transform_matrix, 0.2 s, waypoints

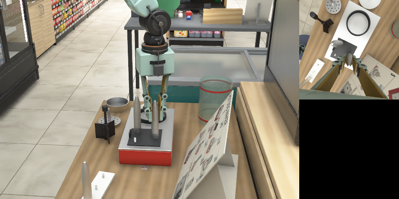R 365 -684 172, 0 0 -100, 30 -95 0, 26. Camera -834 -767 774, 91 8 -41, 8 -100 -1
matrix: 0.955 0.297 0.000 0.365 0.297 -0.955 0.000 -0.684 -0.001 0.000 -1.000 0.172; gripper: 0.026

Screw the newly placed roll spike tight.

matrix: 0.998 -0.064 -0.001 0.365 -0.064 -0.998 0.000 -0.685 -0.001 0.000 -1.000 0.172; gripper: 0.000
